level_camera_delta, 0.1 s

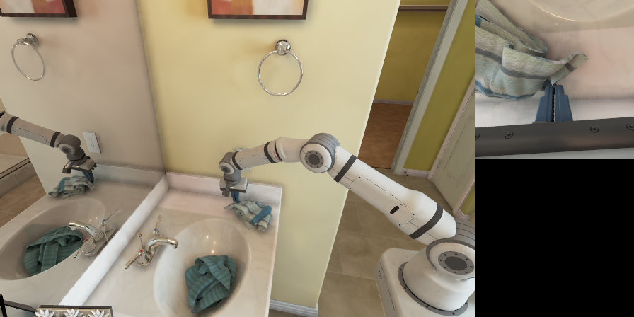R -8 746 907, 10 97 22, -98 5 20, 2. Camera 1694, 0 51 86, 100 0 0

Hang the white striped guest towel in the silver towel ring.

R491474497502500507501
